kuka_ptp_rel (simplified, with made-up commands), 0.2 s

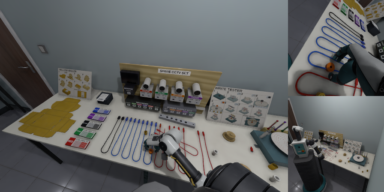R joints -17 22 123 38 -71 -29, 331 -232 43, 0 0 -100, 77 64 0, 41, tips 15 19 124, 24 75 126, 6 75 125, -10 40 66, -21 39 59. Torso joints 423. Base. Camera 69 -42 738, 70 -35 -62, -45 -89 0

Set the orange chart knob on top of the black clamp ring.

PTP_REL {A1 -0.03, A2 -0.20, A3 -0.06, A4 -0.15, A5 0.01, A6 -0.15}
GRIP(41.6)
